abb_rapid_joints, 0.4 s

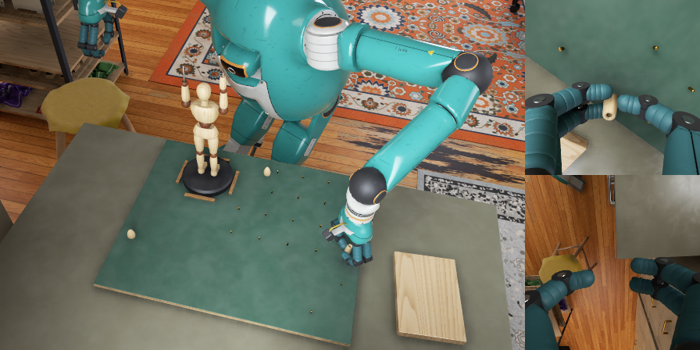R joints 139 81 -90 118 117 -90 34, 423 -198 256, 1 0 -100, 86 51 1, 35, tips 0 -27 129, 12 26 131, -12 25 131. L joints 116 124 -118 114 -85 63 -100, 326 531 36, 0 0 -100, -34 -94 0, 5, tips 0 13 129, 12 -8 130, -12 -11 131. Torso joints 390. Base. Camera 940 777 990, -51 -42 -75, -68 73 5
T_ROB_R: MoveAbsJ [139.0,80.8,-89.6,117.9,116.7,-89.8,34.4], vmax, fine, tool0;
T_ROB_R: g_MoveTo 35.5;
T_ROB_R: Set_thumb [0.0,-27.0,129.3];
T_ROB_R: Set_index [11.5,26.0,131.0];
T_ROB_R: Set_middle [-11.5,25.2,130.7];
T_ROB_L: MoveAbsJ [116.4,123.8,-117.7,114.2,-85.1,62.9,-99.6], vmax, fine, tool0;
T_ROB_L: g_MoveTo 5.1;
T_ROB_L: Set_thumb [0.0,12.8,129.3];
T_ROB_L: Set_index [11.5,-7.9,130.0];
T_ROB_L: Set_middle [-11.5,-10.9,130.5];
Set_torso [390.4];
Set_base [0.0,0.0,0.0];

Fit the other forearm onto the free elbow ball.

T_ROB_R: MoveAbsJ [139.1,80.8,-89.5,117.9,116.8,-89.9,34.3], vmax, fine, tool0;
T_ROB_R: g_MoveTo 35.3;
T_ROB_R: Set_thumb [0.0,-26.9,129.3];
T_ROB_R: Set_index [11.5,25.4,130.8];
T_ROB_R: Set_middle [-11.5,25.3,130.6];
T_ROB_L: MoveAbsJ [120.2,128.9,-105.3,116.8,-81.1,78.5,-106.0], vmax, fine, tool0;
T_ROB_L: g_MoveTo 0.0;
T_ROB_L: Set_thumb [0.0,9.8,128.3];
T_ROB_L: Set_index [11.5,-5.9,130.0];
T_ROB_L: Set_middle [-11.5,-6.9,129.5];
